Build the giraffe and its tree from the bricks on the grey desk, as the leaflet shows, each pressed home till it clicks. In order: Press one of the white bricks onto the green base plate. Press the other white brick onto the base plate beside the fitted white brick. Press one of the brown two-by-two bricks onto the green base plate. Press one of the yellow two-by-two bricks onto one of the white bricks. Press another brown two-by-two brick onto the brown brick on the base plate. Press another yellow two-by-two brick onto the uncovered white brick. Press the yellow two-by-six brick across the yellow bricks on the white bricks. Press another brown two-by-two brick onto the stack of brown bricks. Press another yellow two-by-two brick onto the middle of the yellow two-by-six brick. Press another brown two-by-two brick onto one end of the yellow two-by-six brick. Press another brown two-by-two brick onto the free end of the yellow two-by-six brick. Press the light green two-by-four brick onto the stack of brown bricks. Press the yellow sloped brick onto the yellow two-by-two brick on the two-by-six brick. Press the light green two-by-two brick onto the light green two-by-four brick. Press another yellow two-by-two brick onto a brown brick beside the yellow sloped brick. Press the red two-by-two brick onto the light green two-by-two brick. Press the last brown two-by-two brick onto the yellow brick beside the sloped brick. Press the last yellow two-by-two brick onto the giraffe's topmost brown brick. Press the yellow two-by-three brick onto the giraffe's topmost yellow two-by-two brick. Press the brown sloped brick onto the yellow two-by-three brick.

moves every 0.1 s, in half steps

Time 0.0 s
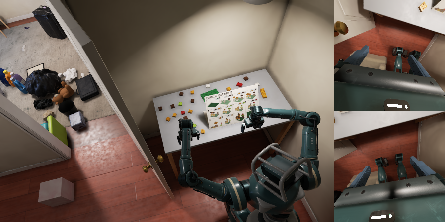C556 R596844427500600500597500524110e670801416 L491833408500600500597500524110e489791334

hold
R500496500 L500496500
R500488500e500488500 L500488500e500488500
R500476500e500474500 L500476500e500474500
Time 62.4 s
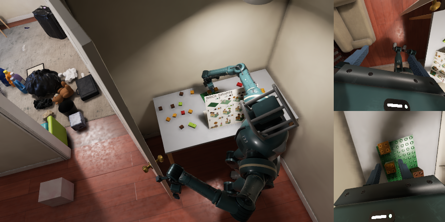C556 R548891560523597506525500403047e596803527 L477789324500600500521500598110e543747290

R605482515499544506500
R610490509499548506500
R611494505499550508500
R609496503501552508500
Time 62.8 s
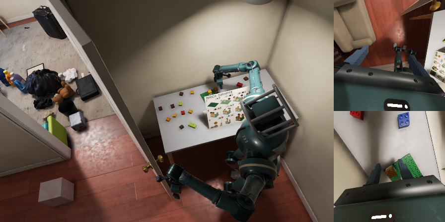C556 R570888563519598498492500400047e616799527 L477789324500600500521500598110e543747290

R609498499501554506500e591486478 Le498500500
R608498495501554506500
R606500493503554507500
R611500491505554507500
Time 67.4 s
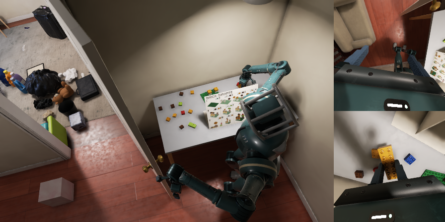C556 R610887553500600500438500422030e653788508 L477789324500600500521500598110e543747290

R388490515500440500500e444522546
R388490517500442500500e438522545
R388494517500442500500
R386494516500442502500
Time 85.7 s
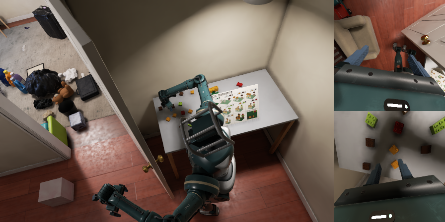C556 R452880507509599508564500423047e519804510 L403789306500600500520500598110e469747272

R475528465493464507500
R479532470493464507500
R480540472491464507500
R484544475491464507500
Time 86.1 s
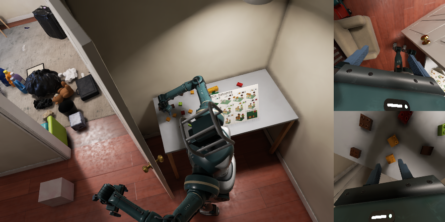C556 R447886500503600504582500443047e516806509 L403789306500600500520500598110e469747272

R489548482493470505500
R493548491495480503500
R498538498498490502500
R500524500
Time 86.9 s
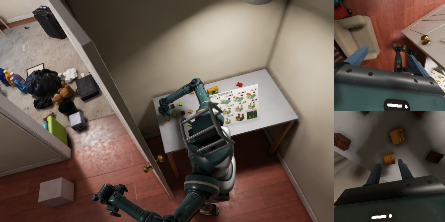C556 R446897497500600500590500457047e513810508 L403789306500600500520500598110e469747272

hold
hold
hold
R500498500
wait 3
R500512502
R502526502
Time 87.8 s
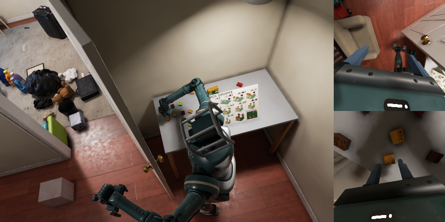C556 R446898497500600500590500457047e513810508 L403789306500600500520500598110e469747272

R502536500
R502536500500500500460
R500528500500500502460
R500516500500500500460
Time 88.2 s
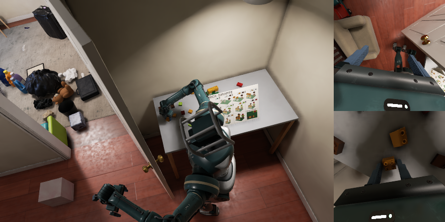C556 R446905497500600500590500456037e512813507 L403789306500600500520500598110e469747272

R500506500500500500463
hold
hold
R502486500
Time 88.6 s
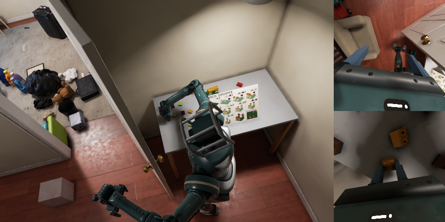C556 R446905497500600500590500456030e511813507 L403789306500600500520500598110e469747272

R508466503500502500500
R528444517500508500500
R552432531500514500500
R574438545498518500500
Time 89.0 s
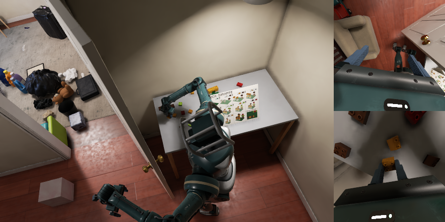C556 R451895501500600500588500452030e520808509 L403789306500600500520500598110e469747272

R586450553498518500500
R594464556498520500500
R596470559500520500500
R596474559500522500500
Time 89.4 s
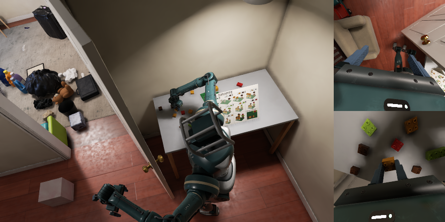C556 R470887512499600499580500440030e539799509 L403789306500600500520500598110e469747272

R596478559500522498500
R596482559500522498500e576474480
R598484559500522500500
R598484559500522500500
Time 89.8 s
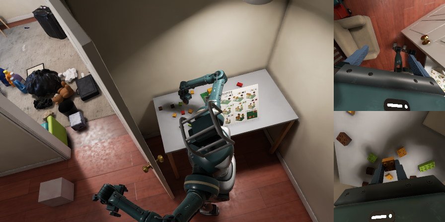C556 R490883525499600499569500428030e555793505 L403789306500600500520500598110e469747272

R597486561500522500500
R597488561500522500500
R599490561500522500500
R600490559500522498500e538494478
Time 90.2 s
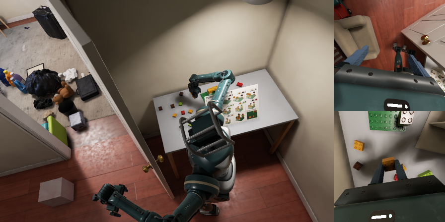C556 R510880537499600499557500418030e565788500 L403789306500600500520500598110e469747272

R598492559500522498500
R598494559500520500500
R598498559500520500500
R598500559500518500500
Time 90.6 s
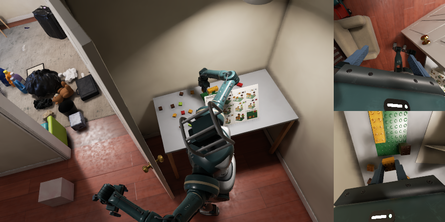C556 R530879550499600499544500410030e571788497 L403789306500600500520500598110e469747272

R596504559500516500500
R581514550500514500500
R560522539500510498500
R533522522
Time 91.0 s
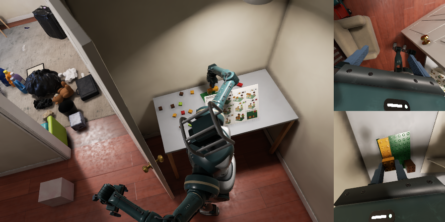C556 R547881561499600499535499406030e570791498 L403789306500600500520500598110e469747272

R511516508
R502512500500500500500
hold
R500504500
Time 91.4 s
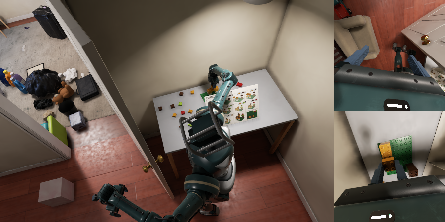C556 R549884562499600499534499406030e568793499 L403789306500600500520500598110e469747272

hold
R498502500
hold
hold
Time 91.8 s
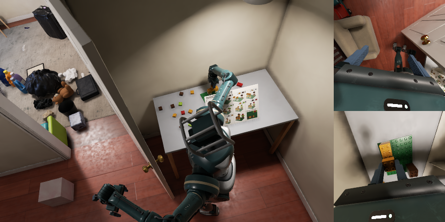C556 R549884562499600499534499406030e568793499 L403789306500600500520500598110e469747272

hold
R500512502
R499524506e491516505
R497524506502502498500
R500516502
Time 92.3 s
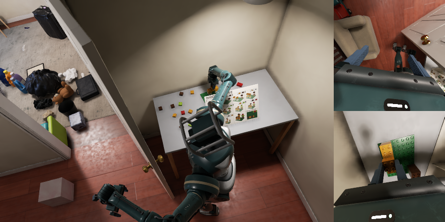C556 R548888563500600500534500406030e567795500 L403789306500600500520500598110e469747272

R500508498500500500500
R500506500
hold
R500508500
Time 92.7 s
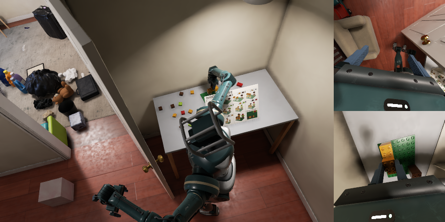C556 R548888562500600500534500406030e566795500 L403789306500600500520500598110e469747272

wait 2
R502502500
R502498500
R502500500500500498500
R500502500500500498500
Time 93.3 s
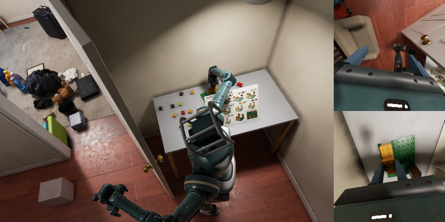C556 R549888562500600500534500406030e567795500 L403789306500600500520500598110e469747272

R500504500
R500506500
hold
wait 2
R500512500
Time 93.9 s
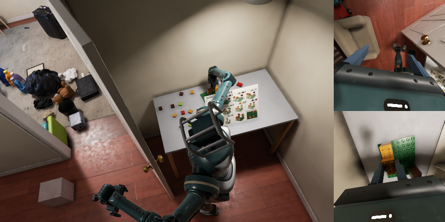C556 R549889562501600500534500406030e566795500 L403789306500600500520500598110e469747272

R500518500
R500522500
R500526500
hold
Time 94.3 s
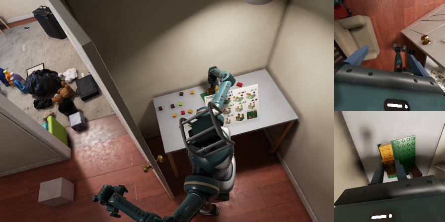C556 R549889562500600500534500406030e565796501 L403789305500600500520500598110e469747272

hold
R500514500
R500504500498500500517
R500500500
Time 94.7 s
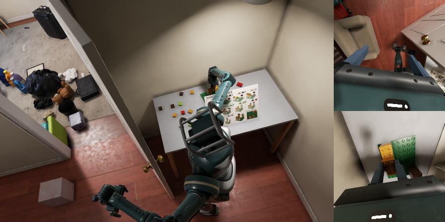C556 R549890562500600500534499406034e566796500 L403789306500600500520500598110e469748272

R500500500500500500500
hold
hold
hold
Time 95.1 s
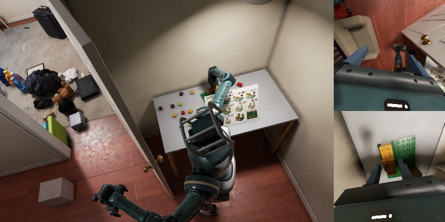C556 R549890562500600500534499406047e566796500 L403789306500600500520500598110e469747272

R500482500
R494464497
R464456488
R427462478e507484495
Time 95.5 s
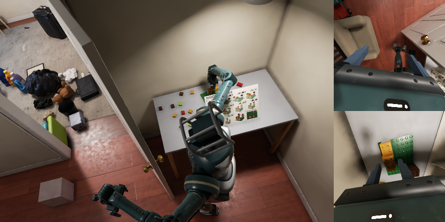C556 R546884561500600500534499406047e568792499 L404789306500600500520500598110e469747272

R404474470500502500500
R394486466
R390496465
R388502465500502500500
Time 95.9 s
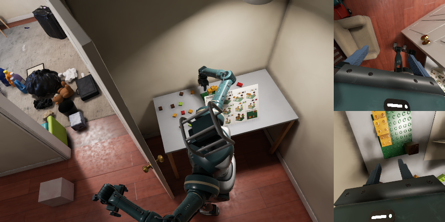C556 R525880554501600500533499406047e565790500 L403789306500600500520500598110e469747272

R390504465
R390506465
R390506465500502502500
R391510463
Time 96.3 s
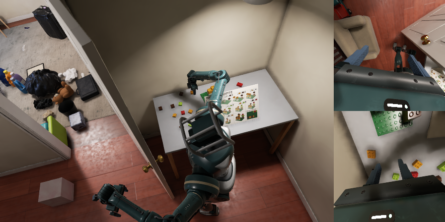C556 R502881547500600499532499405047e555793505 L403789306500600500520500598110e469747272

R391512463500502500500
R390514465500502500500
R390516465
R392520466502502500500
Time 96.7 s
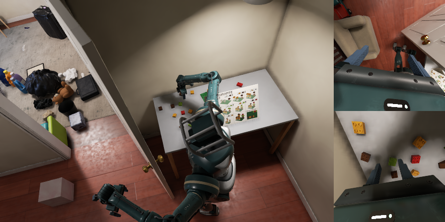C556 R479884539500600499530499405047e542798509 L403789306500600500520500598110e469747272

R396528466502502500500
R400534467
R419544474e423526499
R444548483
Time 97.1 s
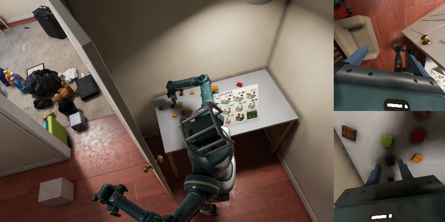C556 R460891532501600500530500404047e525805510 L403789306500600500520500598110e469748272

R473538493
R492526497
R500514500
hold
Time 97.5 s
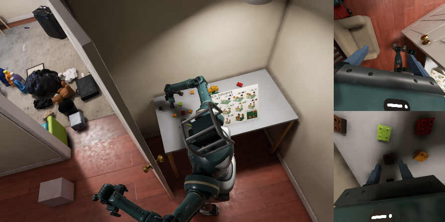C556 R456897531500600500529500404047e519807509 L403789306500600500520500598110e469748272

R500502500500502500500
R500500500
hold
hold
R500514502
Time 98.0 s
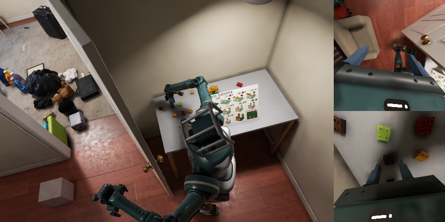C556 R456897531500600500529500404047e519807509 L403789306500600500520500598110e469748272

R500528502500500502500
R500538500
R500536500500500500460
R500528500500500500460
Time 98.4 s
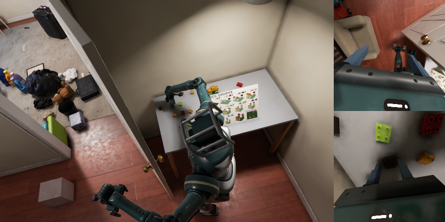C556 R456904532500600500529500404047e517810509 L403789306500600500520500598110e469748272

R500518500500500500460
R500508500500500500461
hold
hold
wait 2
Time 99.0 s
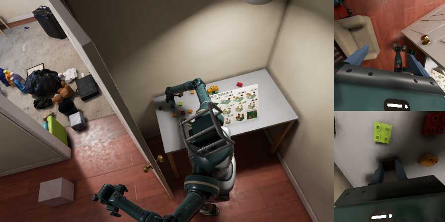C556 R456906532500600500529500404030e516811508 L403789306500600500520500598110e469748272

R502488500
R506468501
R523442508
R544426514
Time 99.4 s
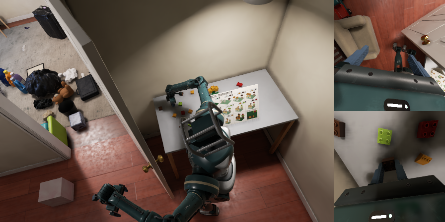C556 R459898533500600500529500404030e520808509 L403789306500600500520500598110e469748272

R569430522500498500500
R583442526
R594454530
R598462533498498500500
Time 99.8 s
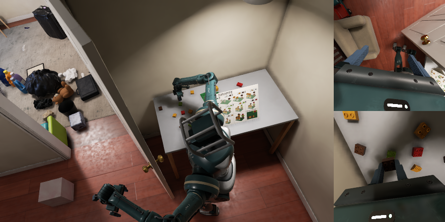C556 R477886538500600500530500405030e537800510 L403789306500600500520500598110e469748272

R600470533
R600474531500498500500
R602478531500498500500
R604480534500496500500
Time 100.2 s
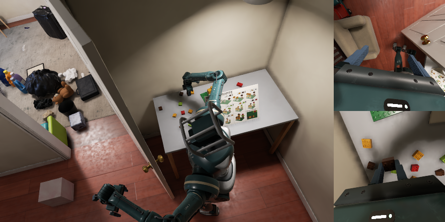C556 R497881545499600500532500405030e552794506 L403789306500600500520500598110e469748272

R604482534e557480477
R604484534e555488475
R604488534500498500500
R604492532
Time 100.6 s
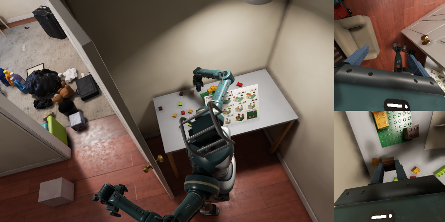C556 R519878553499600500533500406030e564791501 L403789306500600500520500598110e469748272

R604496532
R602502533500498498500
R586512529
R563522521
